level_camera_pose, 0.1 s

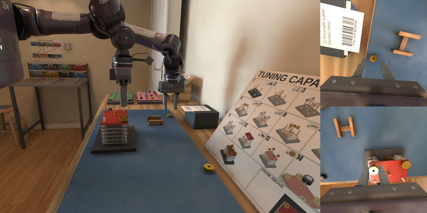R -120 165 593, 0 100 0, 19 0 -98, 24. L 57 237 787, 0 100 -1, -96 0 -29, 40. Base. Camera 1148, 1 29 96, 100 -4 0
R470541398500600500519500402024 L514559447500600499404500471040 B500500500

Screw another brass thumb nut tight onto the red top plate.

R470542398500600500519500402000
